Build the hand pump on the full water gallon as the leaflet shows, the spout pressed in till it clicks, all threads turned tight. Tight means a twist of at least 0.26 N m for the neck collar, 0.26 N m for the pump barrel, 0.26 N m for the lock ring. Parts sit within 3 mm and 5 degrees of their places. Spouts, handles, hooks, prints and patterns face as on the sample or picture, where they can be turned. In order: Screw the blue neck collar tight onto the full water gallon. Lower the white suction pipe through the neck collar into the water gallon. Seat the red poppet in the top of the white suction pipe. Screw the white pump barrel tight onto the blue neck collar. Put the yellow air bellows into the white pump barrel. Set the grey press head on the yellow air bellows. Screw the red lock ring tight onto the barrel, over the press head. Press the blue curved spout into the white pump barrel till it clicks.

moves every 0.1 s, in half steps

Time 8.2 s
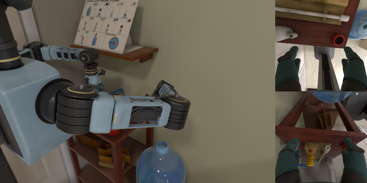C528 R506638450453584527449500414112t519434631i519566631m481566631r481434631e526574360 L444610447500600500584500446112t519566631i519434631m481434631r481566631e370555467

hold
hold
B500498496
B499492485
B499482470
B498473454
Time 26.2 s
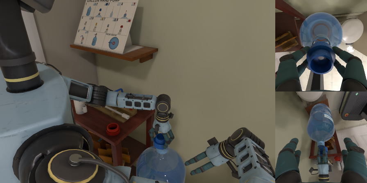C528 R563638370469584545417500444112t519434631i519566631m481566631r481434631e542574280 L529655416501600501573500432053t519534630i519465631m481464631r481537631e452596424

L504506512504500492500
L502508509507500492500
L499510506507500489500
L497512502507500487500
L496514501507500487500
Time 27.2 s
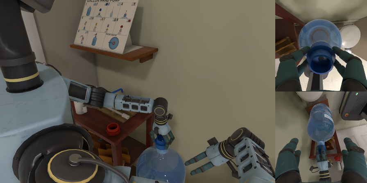C528 R563638370469584545417500444112t519434631i519566631m481566631r481434631e542574280 L531659418509599505573497432053t519534630i519465631m481464631r481537631e450598425

L502506503489500519500i501533491m501534490r501466491
L501508502491500515500i501533491m501534490r501466491
L498510501i501533491m501534490r501466491
L497512500i501533491m501534490r501466491
L496512498i501533491m501534490r501466491
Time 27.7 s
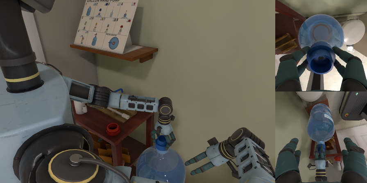C528 R563638370469584545417500444112t519434631i519566631m481566631r481434631e542574280 L531661418500600500573500432053t519534631i519465631m481464631r481537631e455596421

L496514498i501533491m501534490r501466491
L497512500i501533491m501534490r501466491
L497508500i501533491m501534490r501466491
Li501533491m501534490r501466491
Li501533491m501534490r501466491
Li501533491m501534490r501466491
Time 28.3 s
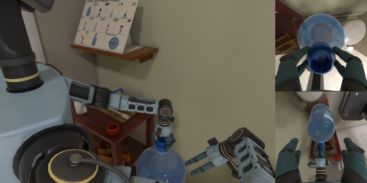C528 R563638370469584545417500444112t519434631i519566631m481566631r481434631e542574280 L531663418500600500573500432053t519535631i519465631m481464631r481537631e455596421

Li501533491m501534490r501466491
Li501533491m501534490r501466491
L496502501500524500500i501533491m501534490r501466491
L497502500500570500500i501533491m501534490r501466491e508486507
L498502501500612500500i501533491m501534490r501466491
L498502501500638500500i501533491m501534490r501466491
L498502501500648500500i501533491m501534490r501466491
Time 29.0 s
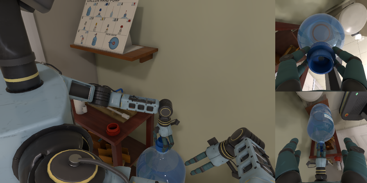C528 R562638370469584545417500444112t519434631i519566631m481566631r481434631e542574280 L532663418500600500534500406053t519535631i519465631m481464631r481537631e456594422

L497502502499650498500i501533491m501534490r501466491
L497502502499652498500i501533491m501534490r501466491
L497502502500652500500i501533491m501534490r501466491e507482509
L497502502500652500500i501532491m501534490r501466491
L498502504500652500500i501532491m501534490r501466491
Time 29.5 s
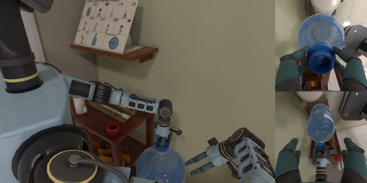C528 R562638370469584545417500444112t519434631i519566631m481566631r481434631e542574280 L531664418500600500437500422053t519535631i519465631m481464631r481537631e457592424

L498502504498652501500i501532491m501534490r501466491
L498502504498652501500i501532491m501534490r501466491
L498502504500654500500i501532491m501534490r501466491
L499502506500654500500i501532491m501533490r501466491
L499502506500652500500i502532491m501533490r501466491e508484504
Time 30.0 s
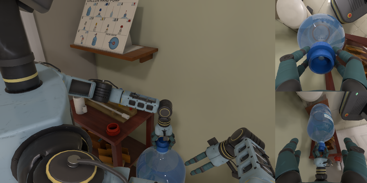C528 R562638370469584545417500444112t519434631i519566631m481566631r481434631e542574281 L531664418500600500401500516054t519535631i519465631m481464631r481537631e457589425

L499502506500652500500i502532491m501533490r502466491
L501502504500652500500i502532491m501533490r502466491
L501502504500652500500i502532491m501533490r502466491
L502502506500652500500i502532491m502533490r502466491
L502502506500652500500i502532491m502533490r502466491
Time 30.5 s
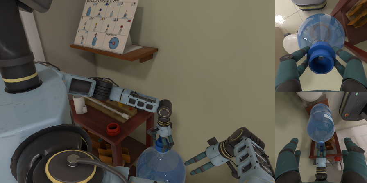C528 R562638370469584545417500444112t519434631i519566631m481566631r481434631e542574281 L531664418500600500463500593054t519535631i519465631m481464631r481537631e458587426

L502502503500652500500i502532491m502533490r502466491e510486500
L502502503500652500500i502532491m502534490r502466491
L502502503500652500500i502532491m502534490r502466491
L502502503500654500500i502532491m502534490r502466491
L503502500500654500500i502533491m502534490r502466491
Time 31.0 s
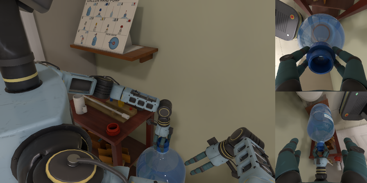C528 R562638370469584545417500444112t519434631i519566631m481566631r481434631e542574281 L531664418500600500562500579053t519534631i519464631m481463630r481536631e459585427

L503502500500652500500i502533491m502534490r502467491
L503502500500628500500t500490498i501517497m501518497r501483497e508490497
L500500500499584498500t500501500i500501500m500501500r500501500
L500500500t500502500i500498500m500498500r500502500
Lt500504500i500497500m500497500r500504500
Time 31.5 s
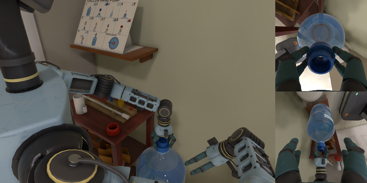C528 R563638370469584545417500444112t519434631i519566631m481566631r481434631e542574281 L531664418500600500599500514057t519536631i519462631m481461630r481538631e459583427

Lt500507500i500495500m500495500r500506500
Lr500505500
Li500497500r500502500
Lt500501500i500499500m500500501
L497498500500474500500i500501500
